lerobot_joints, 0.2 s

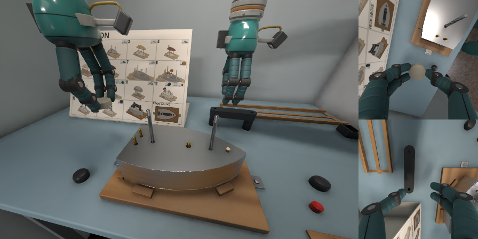R joints 112 60 -106 101 -74 66 72, 475 -180 117, 0 1 -100, -97 25 1, 49, tips 0 -33 145, 12 32 147, -12 33 147. L joints 106 55 -90 108 -81 76 -108, 432 110 136, 0 1 -100, -100 2 0, 28, tips 0 22 145, 12 -22 146, -12 -23 146. Torso joints 471. Base. Head -8 32. Camera 196 -12 224, 84 -12 -53, -14 -99 0
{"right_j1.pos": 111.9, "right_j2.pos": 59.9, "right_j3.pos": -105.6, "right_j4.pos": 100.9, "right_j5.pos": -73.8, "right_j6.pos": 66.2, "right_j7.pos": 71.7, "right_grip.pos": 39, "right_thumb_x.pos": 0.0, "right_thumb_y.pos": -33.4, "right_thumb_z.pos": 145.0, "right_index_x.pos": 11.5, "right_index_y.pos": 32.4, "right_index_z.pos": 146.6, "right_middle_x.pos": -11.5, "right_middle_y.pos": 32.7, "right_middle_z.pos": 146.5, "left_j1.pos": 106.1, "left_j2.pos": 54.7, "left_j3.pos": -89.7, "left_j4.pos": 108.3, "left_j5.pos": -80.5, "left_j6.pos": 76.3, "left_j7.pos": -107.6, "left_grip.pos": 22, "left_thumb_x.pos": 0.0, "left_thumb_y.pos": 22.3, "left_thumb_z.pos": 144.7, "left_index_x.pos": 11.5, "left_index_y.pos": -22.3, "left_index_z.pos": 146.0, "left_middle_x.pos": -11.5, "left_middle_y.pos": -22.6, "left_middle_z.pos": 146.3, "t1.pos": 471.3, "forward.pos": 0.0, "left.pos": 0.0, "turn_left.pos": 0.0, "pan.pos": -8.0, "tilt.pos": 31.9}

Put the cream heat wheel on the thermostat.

{"right_j1.pos": 112.0, "right_j2.pos": 60.0, "right_j3.pos": -105.5, "right_j4.pos": 101.1, "right_j5.pos": -73.8, "right_j6.pos": 66.2, "right_j7.pos": 71.8, "right_grip.pos": 39, "right_thumb_x.pos": 0.0, "right_thumb_y.pos": -33.7, "right_thumb_z.pos": 145.1, "right_index_x.pos": 11.5, "right_index_y.pos": 32.5, "right_index_z.pos": 146.7, "right_middle_x.pos": -11.5, "right_middle_y.pos": 32.2, "right_middle_z.pos": 146.4, "left_j1.pos": 108.2, "left_j2.pos": 50.7, "left_j3.pos": -87.8, "left_j4.pos": 109.2, "left_j5.pos": -79.6, "left_j6.pos": 78.1, "left_j7.pos": -113.1, "left_grip.pos": 10, "left_thumb_x.pos": 0.0, "left_thumb_y.pos": 8.8, "left_thumb_z.pos": 140.1, "left_index_x.pos": 11.5, "left_index_y.pos": -12.2, "left_index_z.pos": 143.3, "left_middle_x.pos": -11.5, "left_middle_y.pos": -11.7, "left_middle_z.pos": 143.4, "t1.pos": 471.0, "forward.pos": 0.1, "left.pos": 0.2, "turn_left.pos": 0.0, "pan.pos": -8.1, "tilt.pos": 31.8}
